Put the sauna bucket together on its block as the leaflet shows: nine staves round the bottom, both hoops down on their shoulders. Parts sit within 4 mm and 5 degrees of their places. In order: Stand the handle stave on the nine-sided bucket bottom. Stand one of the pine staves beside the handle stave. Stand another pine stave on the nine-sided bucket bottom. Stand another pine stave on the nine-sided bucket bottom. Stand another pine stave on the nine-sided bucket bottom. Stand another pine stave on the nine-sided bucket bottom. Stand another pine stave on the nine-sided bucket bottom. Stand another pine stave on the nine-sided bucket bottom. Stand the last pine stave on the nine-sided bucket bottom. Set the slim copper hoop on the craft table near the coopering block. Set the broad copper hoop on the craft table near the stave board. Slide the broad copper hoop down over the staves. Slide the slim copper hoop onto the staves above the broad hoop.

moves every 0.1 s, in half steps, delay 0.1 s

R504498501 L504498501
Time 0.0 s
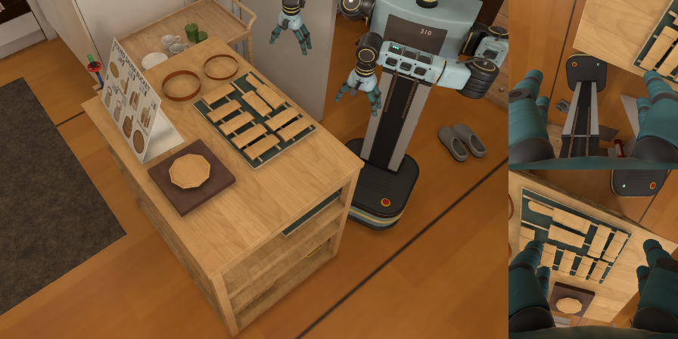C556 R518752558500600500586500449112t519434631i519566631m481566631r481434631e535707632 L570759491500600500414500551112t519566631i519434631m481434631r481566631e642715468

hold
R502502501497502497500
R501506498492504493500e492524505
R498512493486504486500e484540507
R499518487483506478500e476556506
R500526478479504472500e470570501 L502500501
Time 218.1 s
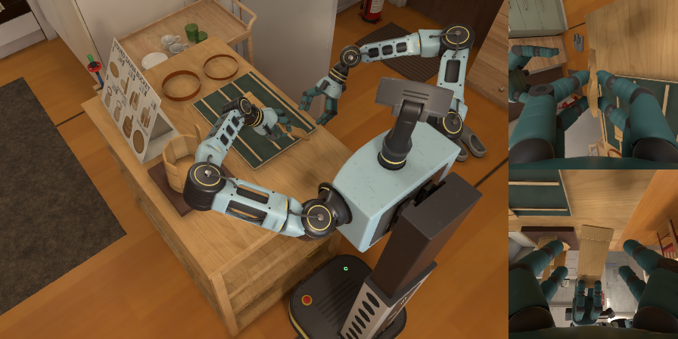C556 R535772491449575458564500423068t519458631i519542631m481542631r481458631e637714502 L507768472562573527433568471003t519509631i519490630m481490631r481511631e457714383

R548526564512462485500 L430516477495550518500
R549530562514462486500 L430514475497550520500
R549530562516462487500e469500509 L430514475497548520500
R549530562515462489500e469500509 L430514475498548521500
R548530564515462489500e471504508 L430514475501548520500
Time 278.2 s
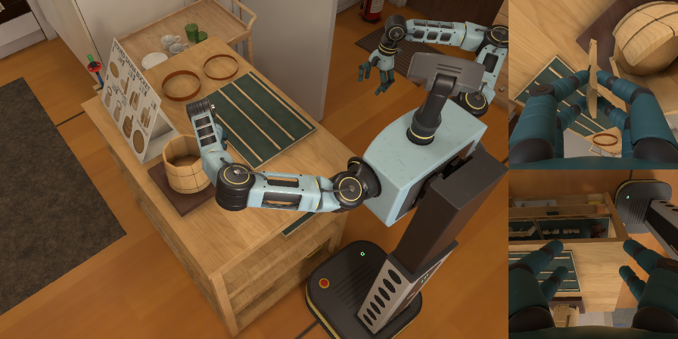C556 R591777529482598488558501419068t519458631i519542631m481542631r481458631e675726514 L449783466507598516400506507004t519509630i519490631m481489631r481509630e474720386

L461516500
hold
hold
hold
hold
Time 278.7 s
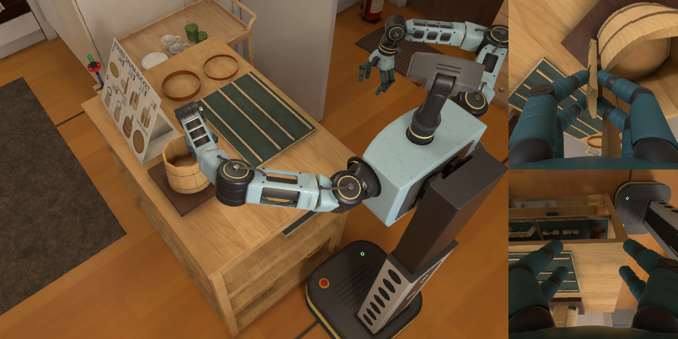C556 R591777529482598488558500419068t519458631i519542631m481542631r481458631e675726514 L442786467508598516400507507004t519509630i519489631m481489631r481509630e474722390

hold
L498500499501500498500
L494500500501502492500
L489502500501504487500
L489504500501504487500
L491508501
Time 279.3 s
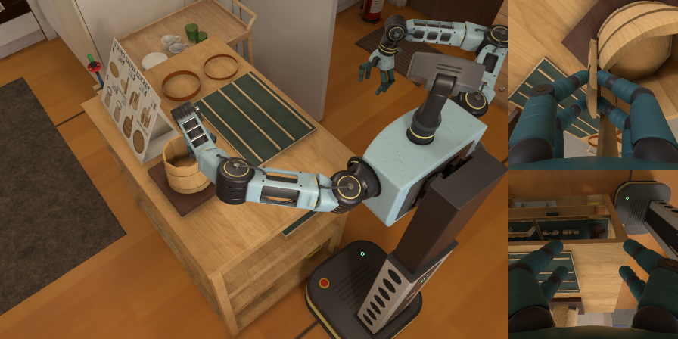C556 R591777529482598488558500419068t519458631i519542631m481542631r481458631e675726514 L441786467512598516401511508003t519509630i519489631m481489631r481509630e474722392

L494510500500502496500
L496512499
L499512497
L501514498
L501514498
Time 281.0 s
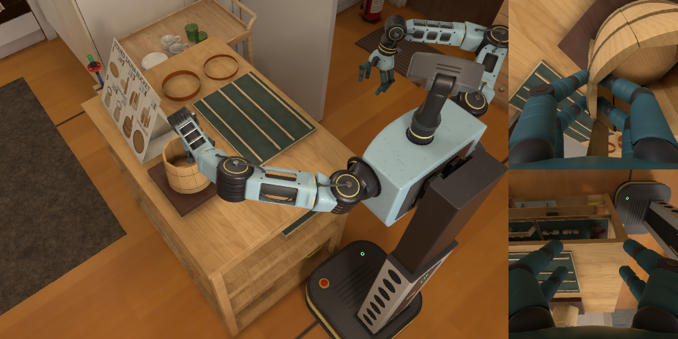C556 R591777529482598488558500419068t519458631i519542631m481542631r481458631e675726514 L440792467515598516401514510004t519509630i519490631m481489631r481510630e474725395

hold
L503502499
L503506499
L503510499
L503510499
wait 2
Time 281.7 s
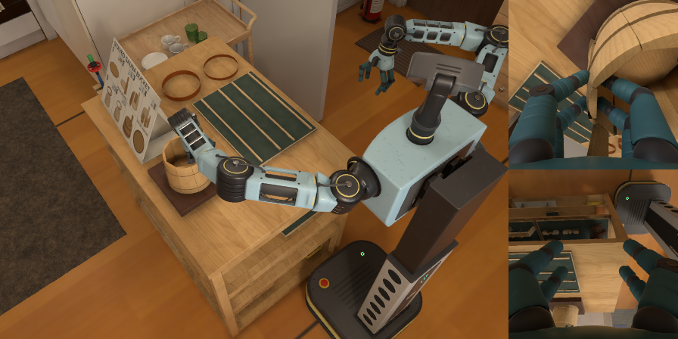C556 R591777529482598488558500419068t519458631i519542631m481542631r481458631e675726514 L440794467515598516401514510004t519509631i519490631m481489631r481509630e474726396

L501504496
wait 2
L501500496
L501496496501498503500
L501496496500498504500
L501496496502498507500
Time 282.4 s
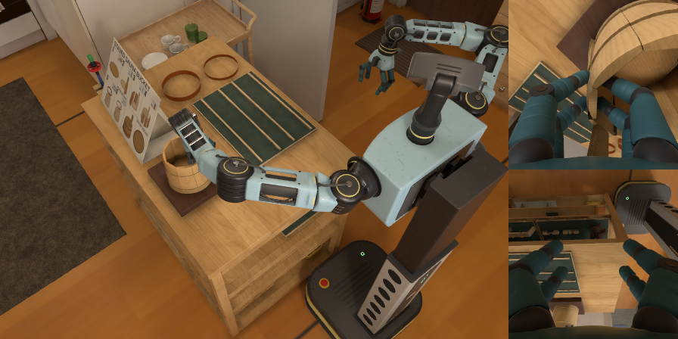C556 R591777529482598488558500419068t519458631i519542631m481542631r481458631e675726514 L440794467514598516401513509004t519509631i519490631m481489631r481510630e474726395

L503496497501500509500
L505496498501500509500
L505496498501500509500
L503498499502500507500
L503500499
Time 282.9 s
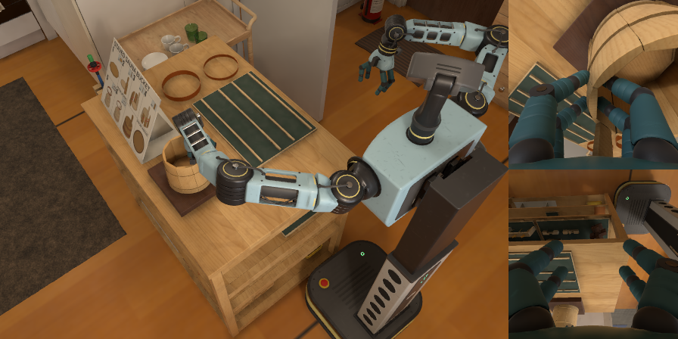C556 R591777529482598488558500419068t519458631i519542631m481542631r481458631e675726514 L440793467509598517401507509004t519509631i519490631m481489631r481510630e474725393

hold
hold
hold
R498500499t500507500i500494500m500494500r500506500 Lt500489495i499519490m499518491r499484492
R496502500501500498500t500513500i500488500m500488500r500512500 Lt500496499i500507498m500506498r500494498
R490504503t500513500i500488500m500488500r500512500 Lt500501500i500499500m500499500r500501500
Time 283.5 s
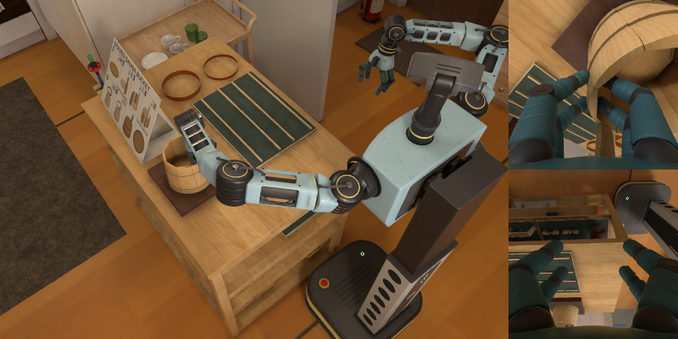C556 R591777529482598488558500419067t519459631i519542631m481541631r481459631e675726514 L440794467508598517401506509004t519509631i519490631m481489631r481510630e474725392

R488506504t500512500i500488500m500488500r500512500 L501500498t500503500i500497500m500497500r500503500
R485506505503500499500t500511500i500488500m500488500r500512500 Lt500505500i500495500m500495500r500505500
R481508505t500507500i500488500m500489500r500511500 L501498496t500509500i500493500m500492500r500508500
R477510508503502499500t500503500i500494499m500495499r500505499 L502482494t500507500i500494500m500494500
R473510509t500503500i500496500m500496500r500504500 L499464491t500504500m500497500r500504500
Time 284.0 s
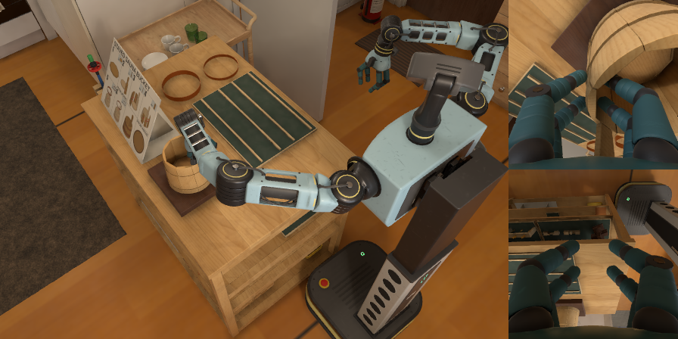C556 R588778530484598489558500419030t519478631i519524631m481524631r481477631e672726516 L440794467508598517401506509015t519515631i519484631m481484631r481515631e474725392

R470512512503502497500i500497499m500496499r500503499 L498438489i500499500
R467514513t500504499i500494498m500494498r500506498 L495418485500502500500
R465516514503500497500t500501500i500498500m500498500r500502500 L496398488497508501500
R463516513503500497500t500503499i500494499m500495499r500505499e452488518 L501386492497518501500
R462516515503500497500t500500501i500500501m500500501r500500501 L513378499497528503500e510454519
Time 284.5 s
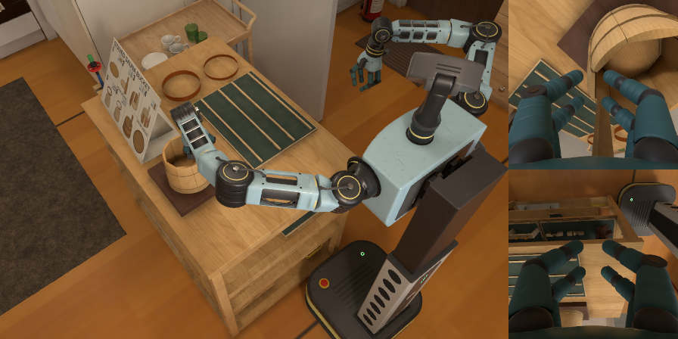C556 R582781532485598490558500418020t519482630i519517630m481517630r481483630e665725519 L439782465507598517401506510022t519519631i519481631m481481631r481519631e474721389

R462516515503502497500t500503499i500496499m500496499r500504499 L531382508495536502500
R462516515503502497500t500498501i500503501m500503501r500497501 L562414517495542502500
R462516515503502497500i500503501r500497501 L594452530495544502500
R460516515503502497500t500498501 L617492537495542502500
R460516515 L628516541497540503500
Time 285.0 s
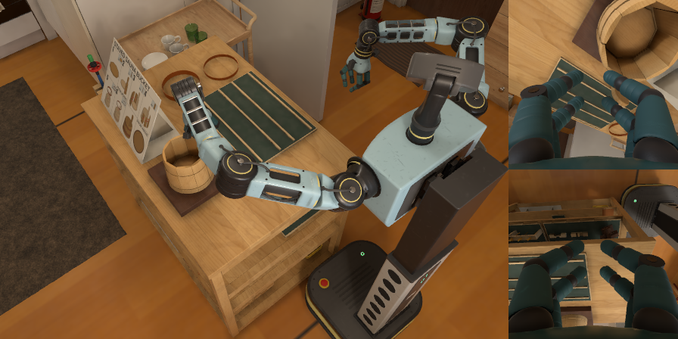C556 R574784536488599492557500418019t519482631i519517630m481517630r481483630e655723522 L446763467509599513405504532022t519519631i519481631m481481631r481519631e476714392

R460516515503500497500 L632530540497538501500
R460516515503500497500 L635536539497536501500
R460518515503500497500 L635538539497536501500e506492539
R460518515503502497500 L634540541497536501500
R462516515505502498500 L634540541497536501500
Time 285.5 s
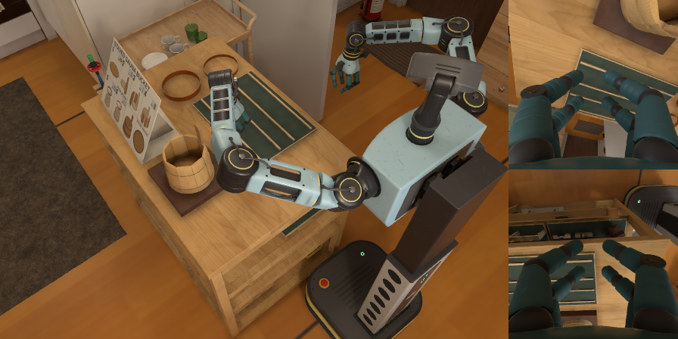C556 R566788539491599493557499418021t519481631i519518631m481519631r481481631e645723524 L471768476509599508417503555022t519519631i519481631m481481631r481519631e477713395

R462516515 L635540539497536501500
R462516515503502497500 L635540539499534502500
R460516515503502497500 L635540539499534502500
R461518513503502497500 L634540541499536502500e532496583
R461520513503500497500 L634538541499536502500
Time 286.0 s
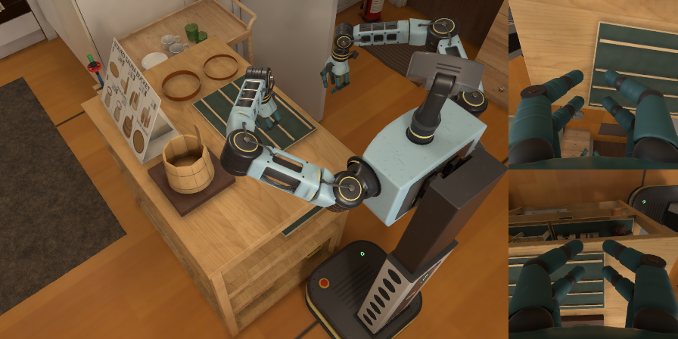C556 R558791542493600495556500417021t519481631i519519631m481519631r481481631e635725525 L497776484508600503432503573022t519519631i519481631m481481631r481519631e479712407

R463522513503500497500 L635540539499536502500
R465524512503500497500 L635540539501536503500
R468528511505502498500 L635540539501536503500
R470530510506502496500 L635540539501536503500
R473532509 L635538539501536503500
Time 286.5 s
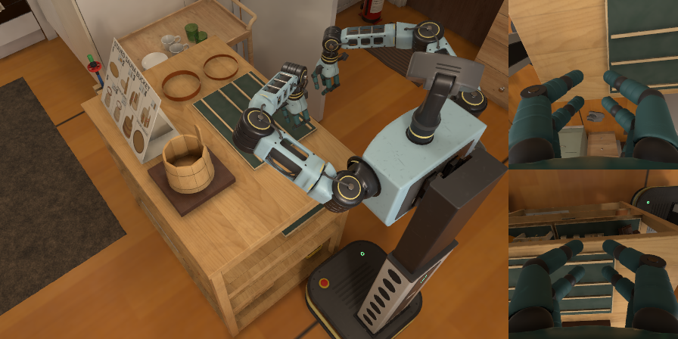C556 R550796545496600496555499417021t519481631i519519631m481519631r481481631e625727524 L522784493506600501452502588022t519519631i519481631m481481631r481519631e488712425

R478534507503502497500 L634540541501536503500
R483532504503502497500 L634540541501536503500
R489532502 L635540539501534503500
R491528501503500497500 L633544539501536503500
R496526500 L627552536503536503500
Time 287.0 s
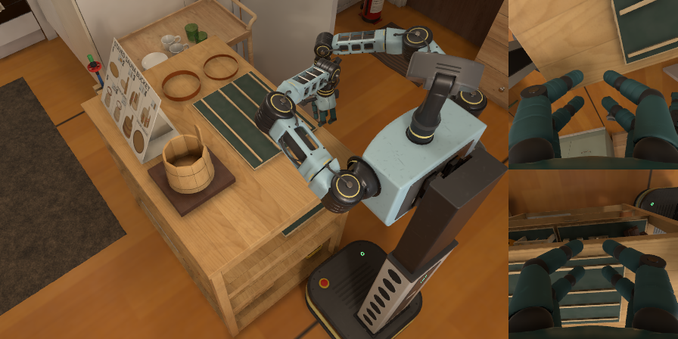C556 R546803547498600498554500416021t519481631i519519631m481519631r481481631e618731522 L548791502503600499475502597022t519519631i519481631m481481631r481519631e503716442

R498522499 L610566532503538503500
R499518497503500499500 L588578523504536501500
R499512497 L557574513504530501500
R500508496 L532562506504522501500
L513540499
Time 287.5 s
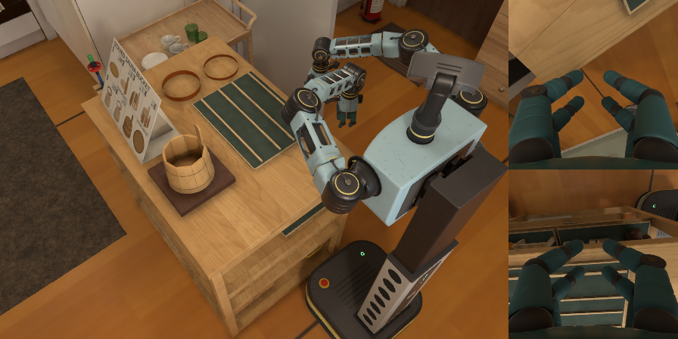C556 R545807547499600500554500416021t519481631i519519631m481519631r481481631e615733522 L568804509500600498498502600022t519519631i519481631m481481631r481519631e520726453

hold
L501508496
hold
hold
hold
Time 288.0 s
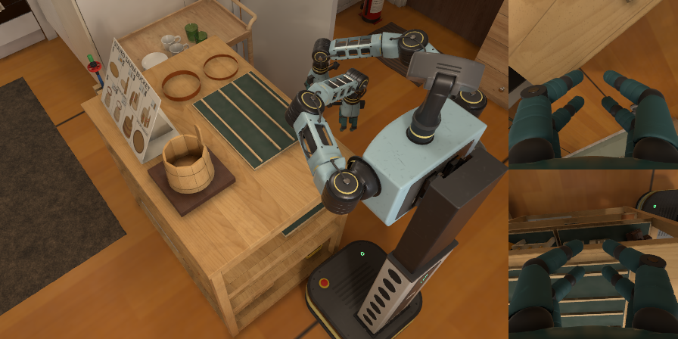C556 R545808547499600500554500416021t519481631i519519631m481519631r481481631e616733522 L569809509500600499504501600022t519519631i519481631m481481631r481519631e522729454

hold
R499498497
R498498495 L497498497
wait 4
B499498502
B498493509
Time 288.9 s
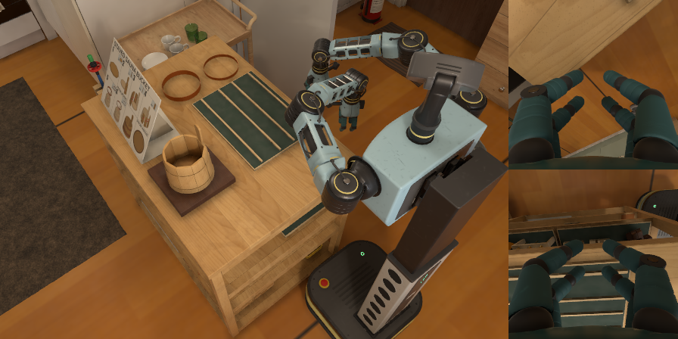C556 R545808547499600500554500416021t519481631i519519631m481519631r481481631e615733522 L569809509500600500504500600022t519519631i519481631m481481631r481519631e522729454

B496485518
B493477528
B491470538
B490463547
B488456555
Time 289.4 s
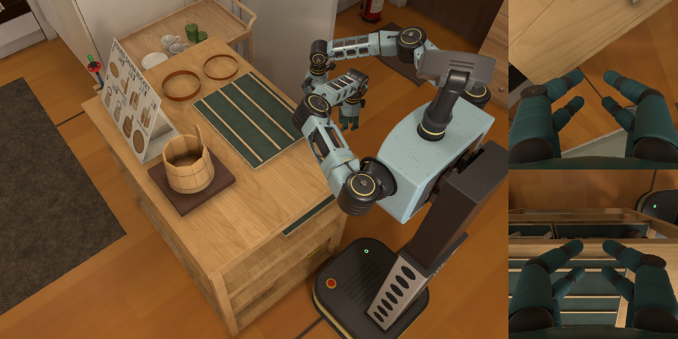C556 R542808545500600500562500422021t519481631i519519631m481519631r481481631e615733526 L570809509500600500494500600022t519519631i519481631m481481631r481519631e528729451

B487450562
R503498499 B486445568
B485441572
B484438576
B484436579
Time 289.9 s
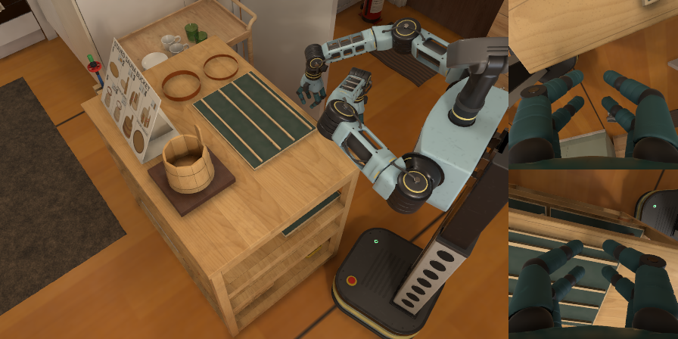C556 R538808539500600500579500439021t519481631i519519631m481519631r481481631e613733537 L573809511500600500470500596022t519519631i519481631m481481631r481519631e545729445

B484435580
B485435580
B485436579
B485439576
B485442571
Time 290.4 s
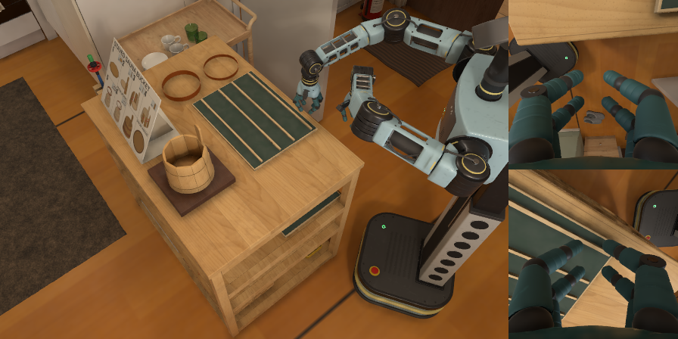C556 R534808531500600500593500464021t519481631i519519631m481519631r481481631e606733551 L576809515500600500444500583022t519519631i519481631m481481631r481519631e568729443

B486446566
B487451560
B489458553
B490464545
B492471537
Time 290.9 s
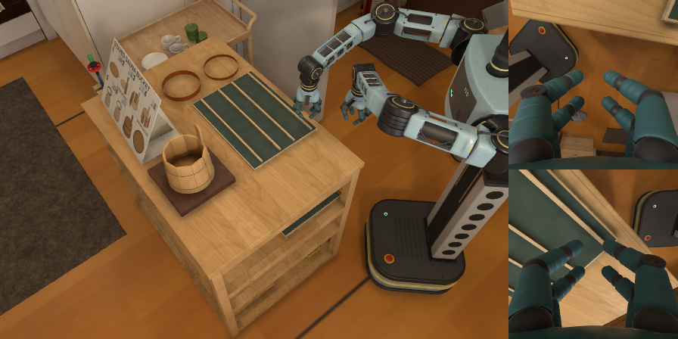C556 R533808525500600500599500486021t519481631i519519631m481519631r481481631e599733560 L578809518500600499427500568022t519519631i519481631m481481631r481519631e587729446

B494479527
B496487517
hold
hold
hold
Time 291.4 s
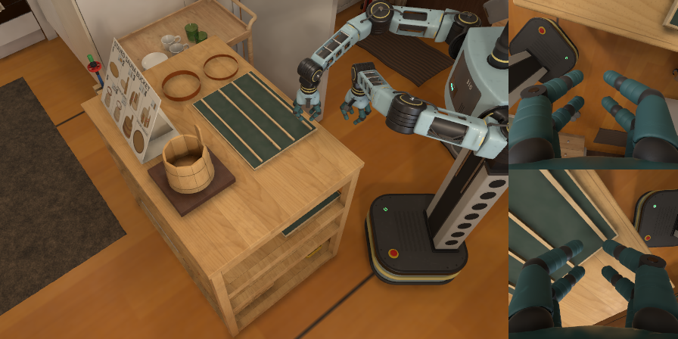C556 R533808522500600500600500493021t519481631i519519631m481519631r481481631e595733563 L578809519500600500422500563022t519519631i519481631m481481631r481519631e593729448

B500498501
B502495503
B505490504
B508484506
B511478509
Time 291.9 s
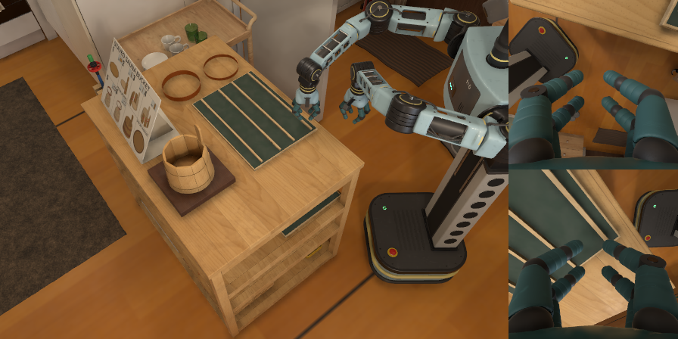C556 R531808523499600500600501494021t519481631i519519631m481519631r481481631e594733565 L576809520500600500422500562022t519519631i519481631m481481631r481519631e593729449

B513473511
B516468512
B518463514
B521459517
B523455519
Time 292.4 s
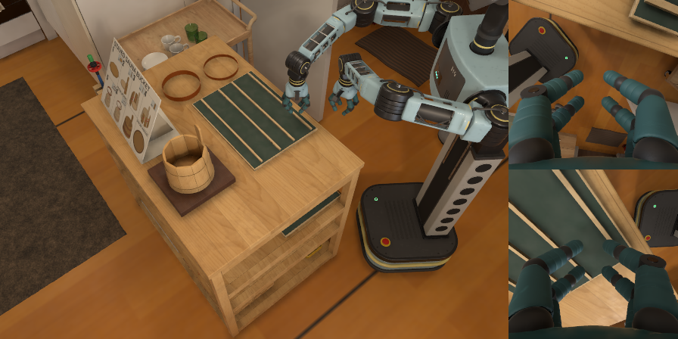C556 R522808533500600500600500498021t519481631i519519631m481519631r481481631e583733576 L567809532500600500419500559022t519519631i519481631m481481631r481519631e587729461

B525451520
B527447521
B528444522
B530442523
B531439524
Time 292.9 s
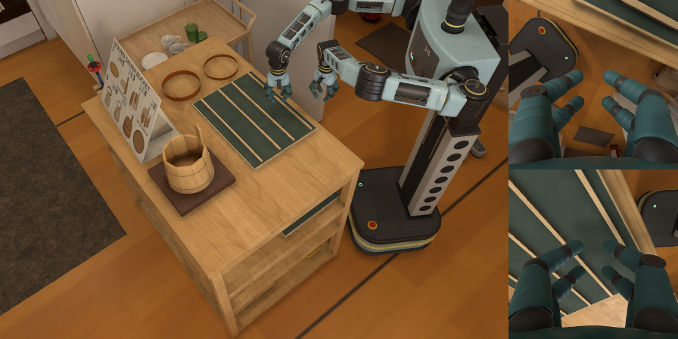C556 R504808549500600500600500506021t519481631i519519631m481519631r481481631e563733595 L549809551500600500415500552022t519519631i519481631m481481631r481519631e576729481

B532437525
B533436526
B534435526
B534434526
B534434526
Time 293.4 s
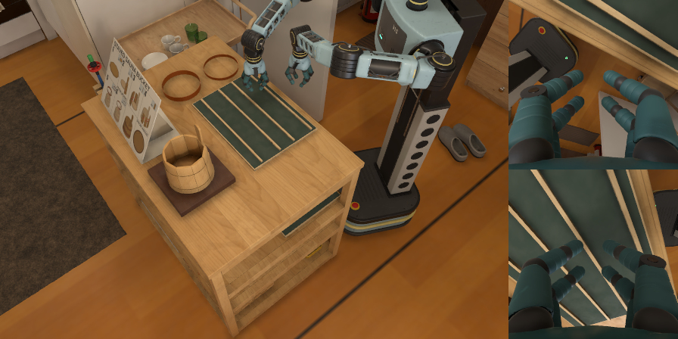C556 R482808566500600500599500515021t519481631i519519631m481519631r481481631e536733618 L526809573500600500410500544022t519519631i519481631m481481631r481519631e559729505

B533435526
B533436526
B532437526
B531439525
B530442523
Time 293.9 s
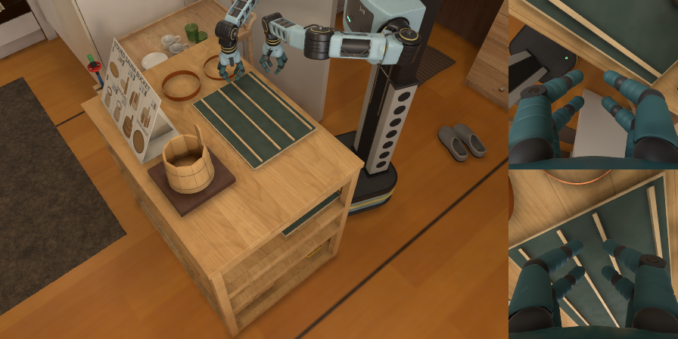C556 R457808581500600500597500525021t519481631i519519631m481519631r481481631e506733638 L501809592500600500407500535022t519519631i519481631m481481631r481519631e540729528

B529444522
B527447521
B525450520
B523455518
B521459517
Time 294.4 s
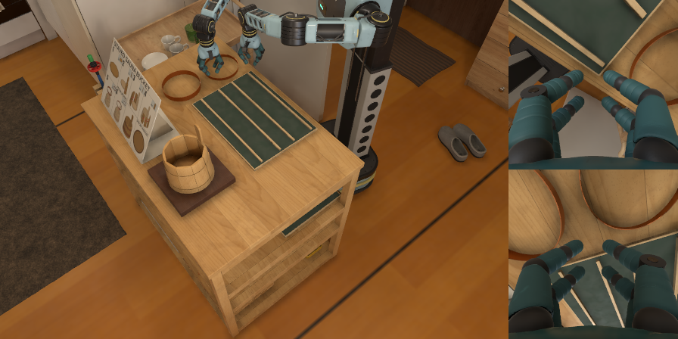C556 R436808592500600499595500532021t519481631i519519631m481519631r481481631e480733653 L478809606501600500404501528022t519519631i519481631m481481631r481519631e522729545

B519463515
B516468513
B513473511
B511478509
B508483506
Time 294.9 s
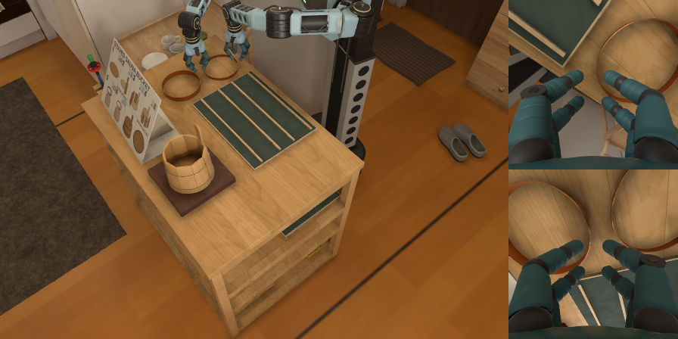C556 R422808597500600499593500537021t519481631i519519631m481519631r481481631e462733661 L464809614501600500403501523022t519519631i519481631m481481631r481519631e510729556

B505489504
B503495502
hold
hold
hold
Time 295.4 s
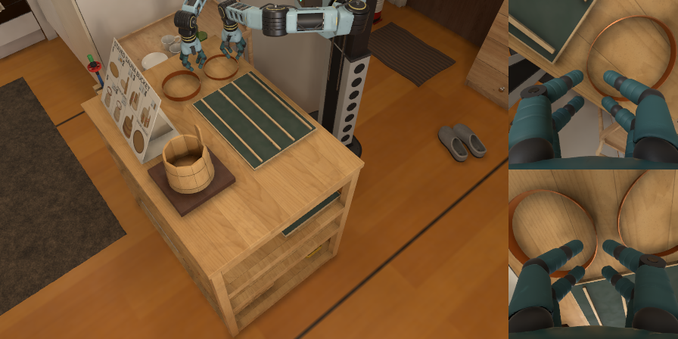C556 R419808599500600500593500538021t519481631i519519631m481519631r481481631e457733663 L461809615500600500403500522022t519519631i519481631m481481631r481519631e506728559

hold
R507494498 L507494498
R513492494 L513492494
R514510491 L514508491
R514532492 L514530492
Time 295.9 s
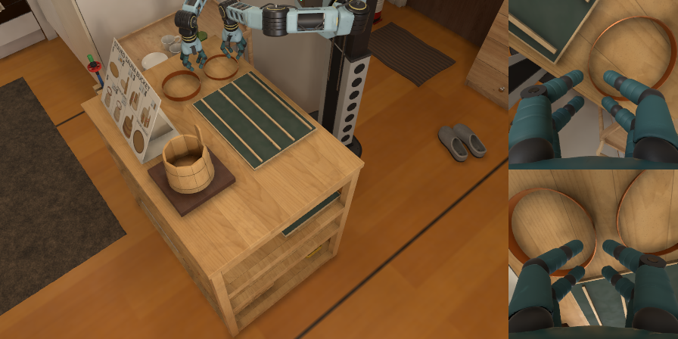C556 R420807598500600499593500538021t519481631i519519631m481519631r481481631e457733663 L462808615500600500402500522022t519519631i519481631m481481631r481519631e506728558

R508542495 L508542495
R505540498 L505540498
L503526499
R504512501
hold
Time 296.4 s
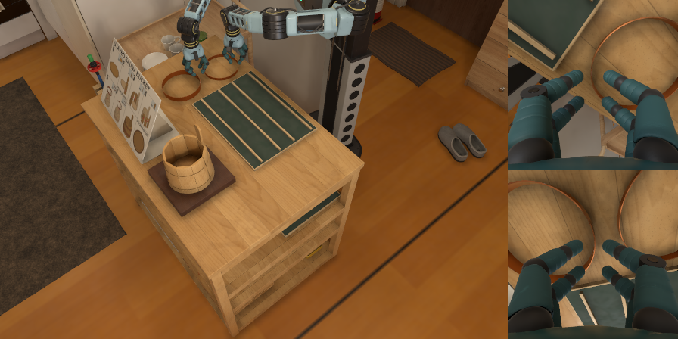C556 R421814597500600500593500538021t519481631i519519631m481519631r481481631e457736661 L463815614501600500403501522022t519519631i519481631m481481631r481519631e506731558

hold
hold
hold
R503510499 L504510500
R503520499 L504522500
R503534499 L504538500
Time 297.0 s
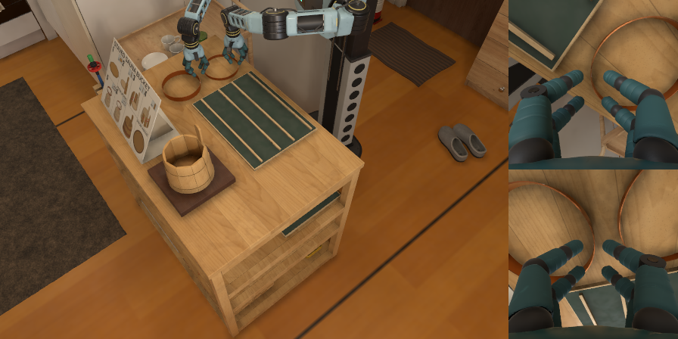C556 R421815598500600500593500538021t519481631i519519631m481519631r481481631e457737662 L463816614500600500403500522022t519519631i519481631m481481631r481519631e506732558

R503542499 L505546498500498500500
R503546499 L505548498
R503542499500498500500 L504544500
R504536500 L503538499
R503530499 L504532500
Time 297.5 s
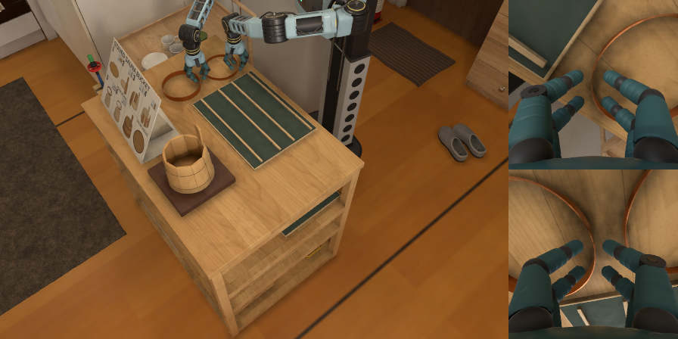C556 R421824597500600500592500538021t519481631i519519631m481519631r481481631e458741659 L463825614501600500402501521022t519519631i519481631m481481631r481519631e506737560

R504520500 L503522499e501524503
hold
hold
hold
hold
